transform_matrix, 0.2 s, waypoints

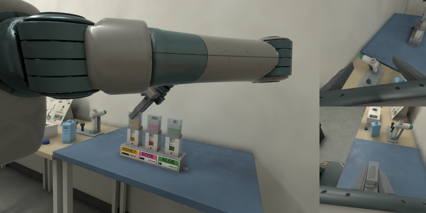R 558 -91 969, 4 67 -74, 100 -6 1, 30. L 694 367 1036, 44 -63 -64, -82 -57 -1, 128. Base. Camera -133 -473 1130, 92 35 -14, 37 -93 7
right matrix: 0.038 0.998 0.041 0.558 0.741 -0.056 0.669 -0.091 0.670 0.005 -0.742 0.969; gripper: 0.030
left matrix: 0.364 -0.819 0.444 0.694 -0.527 -0.574 -0.627 0.367 0.768 -0.006 -0.641 1.036; gripper: 0.128
base: 0.000 0.000 0.000

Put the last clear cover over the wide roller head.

right matrix: 0.039 0.998 0.041 0.558 0.742 -0.056 0.668 -0.091 0.669 0.004 -0.743 0.966; gripper: 0.045
left matrix: 0.364 -0.819 0.444 0.694 -0.527 -0.574 -0.627 0.367 0.768 -0.006 -0.640 1.036
